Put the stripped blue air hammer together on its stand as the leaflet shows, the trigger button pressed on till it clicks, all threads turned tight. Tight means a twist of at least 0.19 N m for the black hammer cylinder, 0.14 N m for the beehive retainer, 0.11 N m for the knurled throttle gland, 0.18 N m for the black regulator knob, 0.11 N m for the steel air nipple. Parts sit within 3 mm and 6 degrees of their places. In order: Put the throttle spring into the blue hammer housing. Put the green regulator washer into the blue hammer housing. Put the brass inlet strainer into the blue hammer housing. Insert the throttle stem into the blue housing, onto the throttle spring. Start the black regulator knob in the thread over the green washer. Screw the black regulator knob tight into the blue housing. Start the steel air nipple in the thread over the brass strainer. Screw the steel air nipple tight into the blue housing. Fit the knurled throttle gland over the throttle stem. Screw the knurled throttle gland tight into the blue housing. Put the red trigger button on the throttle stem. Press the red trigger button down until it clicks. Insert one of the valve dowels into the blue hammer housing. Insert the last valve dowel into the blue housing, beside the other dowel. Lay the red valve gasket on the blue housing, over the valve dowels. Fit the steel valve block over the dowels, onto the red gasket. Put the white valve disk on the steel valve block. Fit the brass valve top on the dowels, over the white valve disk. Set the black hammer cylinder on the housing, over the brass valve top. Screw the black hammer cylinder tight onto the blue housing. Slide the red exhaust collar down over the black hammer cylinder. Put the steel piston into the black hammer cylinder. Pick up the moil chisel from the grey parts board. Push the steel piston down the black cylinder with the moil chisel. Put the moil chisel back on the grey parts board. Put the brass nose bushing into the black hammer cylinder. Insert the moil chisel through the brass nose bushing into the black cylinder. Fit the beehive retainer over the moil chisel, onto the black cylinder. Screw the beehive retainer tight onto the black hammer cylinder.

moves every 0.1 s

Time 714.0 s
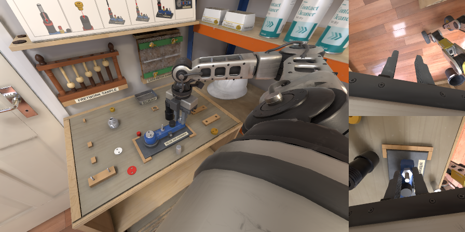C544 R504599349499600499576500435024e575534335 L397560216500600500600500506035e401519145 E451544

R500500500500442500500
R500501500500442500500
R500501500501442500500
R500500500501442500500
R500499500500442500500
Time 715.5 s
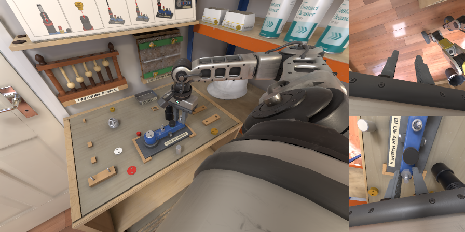C544 R504600349500600501411499545024e575534335 L397560216500600500600500506035e401519145 E451544

R500500500500442500500
R500500500500442500500
R500500500500442500500
R500500500500447500500
R500500500500467500500
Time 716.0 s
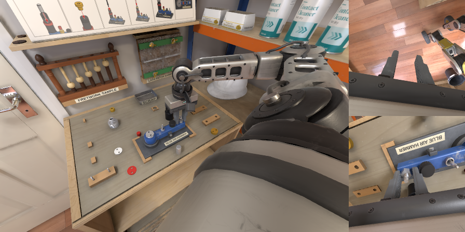C544 R504600349499600500413499451024e575534335 L397560216500600500600500506035e401519145 E451544

R500500500500488500484
hold
R499500499500500500500
hold
R499500499500504500500
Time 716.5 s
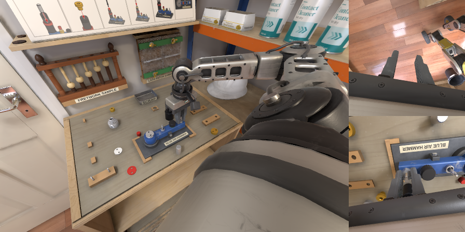C544 R504600349499600500424500435017e575534335 L397560216500600500600500506035e401519145 E451544

R499500499500522500500e500497502
R499500499500542500500
R499500499500551500500
R499500499500553500500
R499500499500553500500
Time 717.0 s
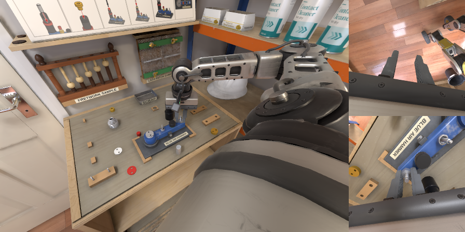C544 R505600349500600501400500501017e575533335 L397560216500600500600500506035e401519145 E451544

R499500499500554500500
R499500499500554500500
R498500499500553500500
R498500499500553500500
R498500499500554501500
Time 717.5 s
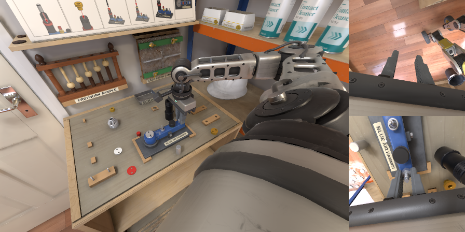C544 R505600349501600501446500584017e574534336 L397560216500600500600500506035e401519145 E451544

R498500499500554501500
R498500499500553500500
R498500500500553500500
R498500500501554501500
R498500500501554501500
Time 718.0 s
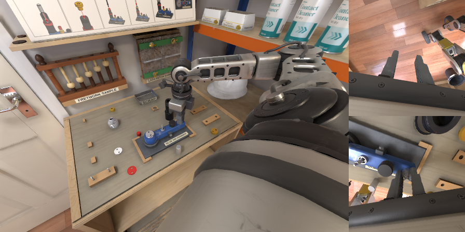C544 R505600349501600500550500587017e574534336 L397560216500600500600500506035e401519145 E451544

R498500500500554500500
R498500500500554500500
R498500500501553500500
R498500500501553500500
R498500501501554500500
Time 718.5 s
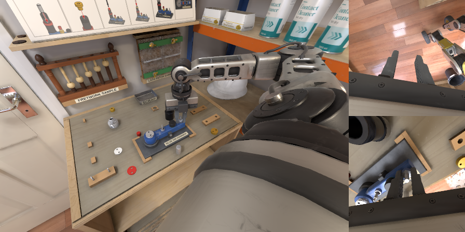C544 R505600349501600499600499506017e574534336 L397560216500600500600500506035e401519145 E451544

R499500501500554500500
R499500501500552500500
R499500501501546500500
R499500501501539500500
R499500500500531500500
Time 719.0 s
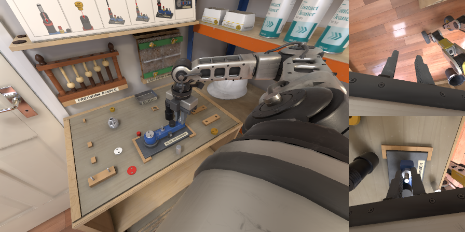C544 R504600349500600499572499430019e574534335 L397560216500600500600500506035e401519145 E451544

R499500500500525500500
R500500501500520500500
R500500501500515500500
R500500500500509500500
hold
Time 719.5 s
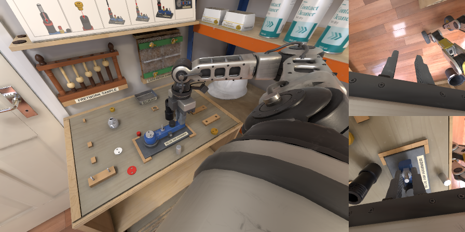C544 R504600349500600499550499414020e575534335 L397560216500600500600500506035e401519145 E451544

hold
R500500500500501500510
R500500500500501500507
hold
hold
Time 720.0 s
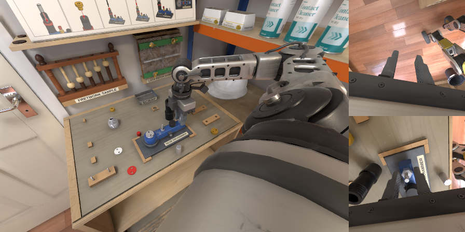C544 R504600349500600499550499413030e575534335 L397560216500600500600500506035e401519145 E451544

R500499500
R500495500
R500489500
R499480500500499500500
R496473502500497500500
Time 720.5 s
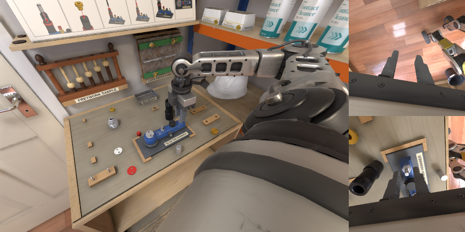C544 R504593349500600499551500414027e575533335 L397560216500600500600500506035e401519145 E451544

R487474505501491499500e487506508
R476481509502483497503e472517515
R464491515504475495500e457527519
R455500518505470495500e448528518
R451504519506467496500e445522514
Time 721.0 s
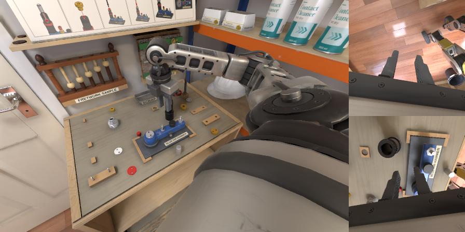C544 R486587356505600506581500442030e558543343 L397560216500600500600500506035e401520145 E451544

R450506520507466496500e448515510
R449507520508466497500
R449509520508466499503
R449511520508466500500
R449512521509467501500
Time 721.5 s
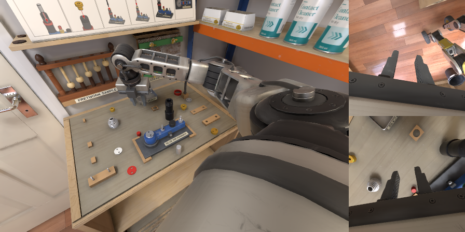C544 R459591366500598522600500502033e532548346 L397560216500600500600500507035e401519145 E451544

R449513520508467502500
R448515519508467502500
R448516519508467503500
R450517518507468504500
R455518517506471505500
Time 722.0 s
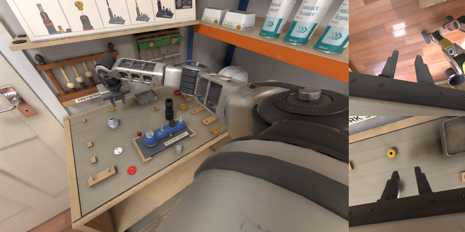C544 R434598375482594529584499554033e514549343 L397560216500600500600500506035e401519145 E451544

R461519514505476505500
R474516510503484504500
R486511507502492502500
R495506504501497501500
hold
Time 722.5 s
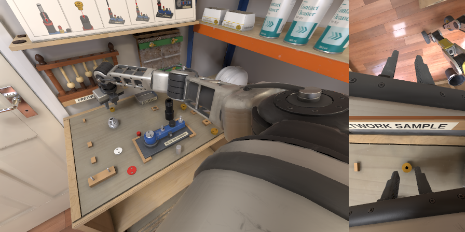C544 R421605380471592527567499574033e504551339 L397560216500600500600500506035e401519145 E451544

R500501500
hold
hold
R499505501
R498511502500500501500
R497515503
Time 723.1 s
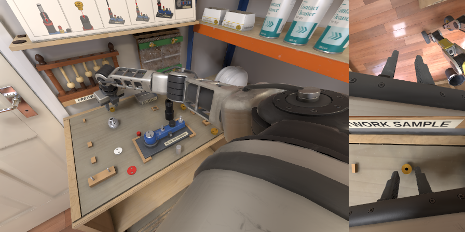C544 R421608381470591527567500574033e504552338 L397560216500600500600500506035e401519145 E451544

R496516504
R496512503
R497507502
hold
hold
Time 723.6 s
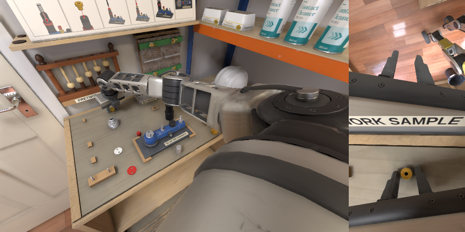C544 R419613382470591527567500574033e500553336 L397560216500600500600500506035e401519145 E451544

R500500499500500500479
R500500500
hold
hold
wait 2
R500495500
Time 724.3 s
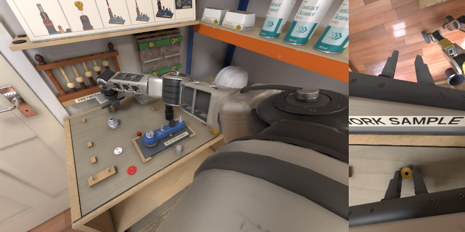C544 R419613382470591527567500574023e500553336 L397560216500600500600500506035e401519145 E451544

R501489499500499500500
R507482495500494500500
R515479490500487500500
R527480482500476500500
R537483474499467500500
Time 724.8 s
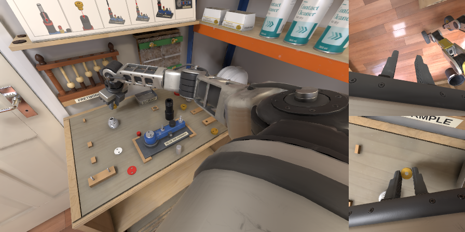C544 R426604377465591521551500586023e513551342 L397560216500600500600500506035e401519145 E451544

R545485469499461500500
R548485466500458500500
R550486465500457499500
R550487465499457499500
R550487466499457499500
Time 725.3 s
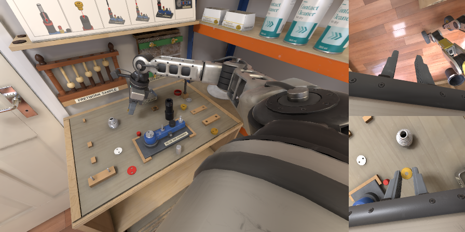C544 R454595358461591488470499595023e543547345 L397560216500600500600500506035e401519145 E451544

R551486467499457500500
R552486467499457500500
R552487467500458500500
R548489470500462499500
R541493475499467499500
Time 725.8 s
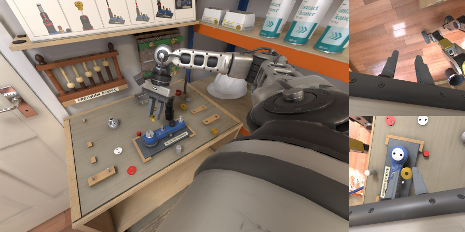C544 R479588342478592467416499554023e561540342 L397560216500600500600500506035e401519145 E451544

R528499484499477499500
R515502492499488500500
R506502497499495500500
hold
hold
R500501500
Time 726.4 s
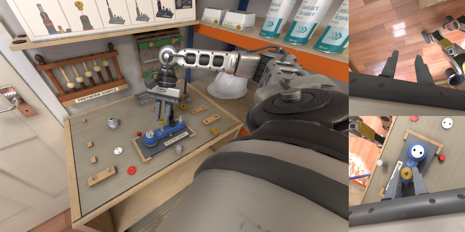C544 R487588338486591462406500534023e564538341 L397560216500600500600500506035e401519145 E451544

R500503500
R500504500501500499500
R500505500
R500505499
R500506499
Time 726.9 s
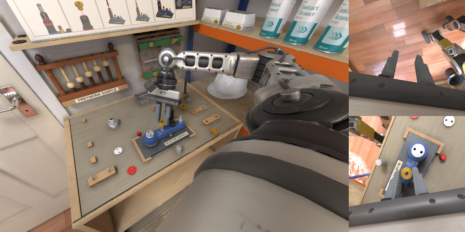C544 R487591337487592463406500534023e564539341 L397560216500600500600500506035e401519145 E451544

R500506500
R500505501
R500505500
R500505500
R500505500
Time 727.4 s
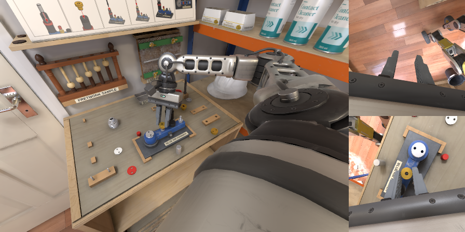C544 R487593337487592462406500534023e564540340 L397560216500600500600500506035e401519145 E451544

R500506500
R500506500
R500505500
R500505500
R500506500
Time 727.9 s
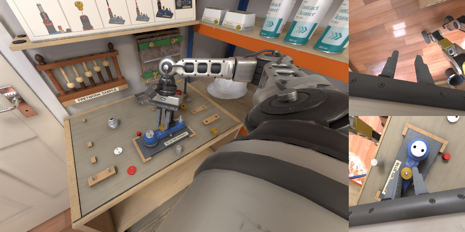C544 R487597337487592462406500534023e564541340 L397560216500600500600500506035e401519145 E451544

R500506500
R500505500
R500500500
hold
hold
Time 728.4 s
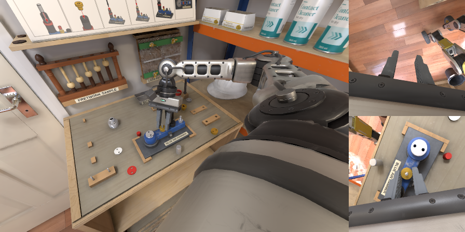C544 R487598337487592462406500534023e564541340 L397560216500600500600500506035e401519145 E451544

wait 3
R500500500500500500510
R500500500500500500508
hold
R499500500505500499500
R500501500512500496500
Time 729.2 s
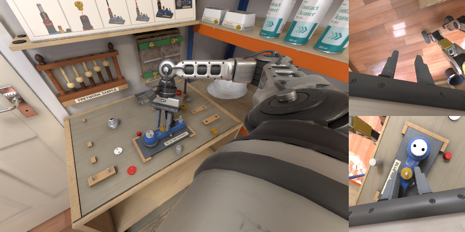C544 R487598337488593465406500534031e564541340 L397560216500600500600500506035e401519145 E451544

R500502500517500494500
R500502500519500493500
R500501500518500494500
R500500500516500494500
R500500501510500496500
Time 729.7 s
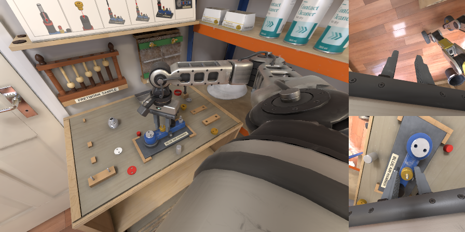C544 R487599337499600497406500534031e560542342 L397560216500600500600500506035e401519145 E451544

R499500501504500499480
hold
hold
hold
hold
hold
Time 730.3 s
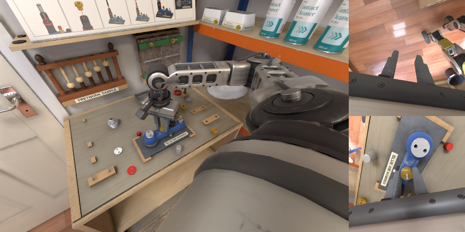C544 R487599338500600500406500534023e559543342 L397560216500600500600500506035e401519145 E451544

R500500500500524500500
R500500500500548500500
R500500500500557501500
R500501500500558501500
R500501500500558500500
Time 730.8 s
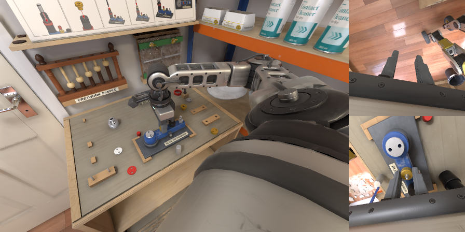C543 R487599338500600500467500595023e559544342 L397560216500600500600500506035e401519145 E451544

R499501500500558500500
R499501500500558500500
R499501500500558500500
R499501500500558500500e500498501
R499501500500558500500
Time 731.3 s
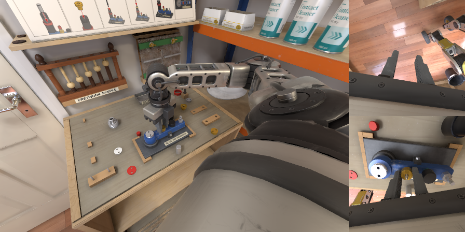C543 R487598338500600500569500573023e559544342 L397560216500600500600500506035e401519146 E451544

R499501500500558500500
R499501500500558500500
R499501500500558500500
R499501500500558500500
R499501500500558500500
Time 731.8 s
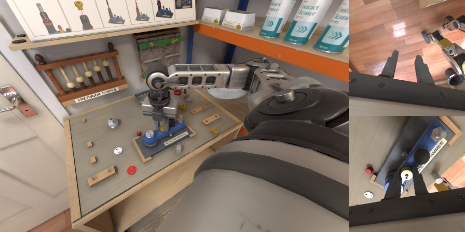C543 R487598337500600500596500473023e559545342 L397559216500600500600500506035e401519146 E451544

R499501500500558500500
R499501500500558500500
R500501500500554500500
R500501500500534500500
R500501500500512500500
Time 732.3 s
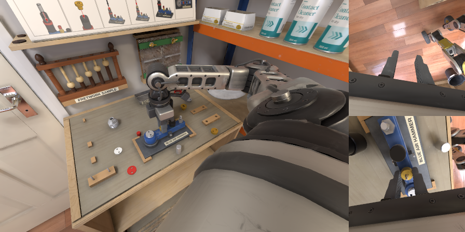C544 R487599338500600500544500410023e559547341 L397559216500600500600500506035e401519146 E451544

R500501500500502500500
hold
R500501500500500500510
R500501500500500500506
hold
hold
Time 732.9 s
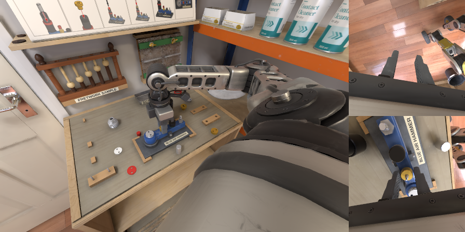C544 R487599337500600500543500410029e559547341 L397559216500600500600500506035e401519145 E451544

R500499500500496500500
R500499500500476500500
R500500500500454500500
R500500500500444500500
R500500500500443500500
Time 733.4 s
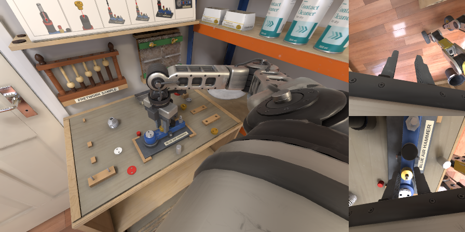C544 R487599337500600500585500447029e559546341 L397559216500600500600500506035e401519145 E451544

R500500500500443500500
R500500500500442500500
R500500500500442500500
R500500500500442500500e500494501
R500500500500442500500
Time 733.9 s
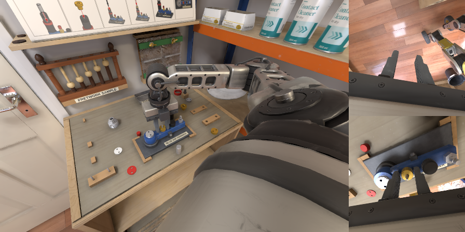C544 R487599337500600500586500551029e559545342 L397560216500600500600500506035e401519145 E451544

R500500500500443500500
R501500500500443500500
R500500501500442500500
R500500500500442500500
R500500500500442500500
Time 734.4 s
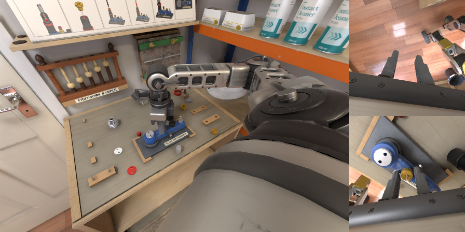C544 R487599337500600500496500600029e559544342 L397560216500600500600500506035e401520145 E451544

R500500500500443500500
R500500500500443500500
R500500500500442500500
R499500500500442500500
R499500500500442500500
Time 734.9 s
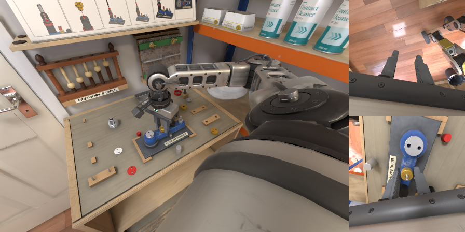C544 R487599337500600500410500543029e559543342 L397560216500600500600500506035e401520145 E451544

R500500500499442500500
R500500500499443500500
R500500500500443500500
R500500500500442500500e499494502
R500500500500442500500
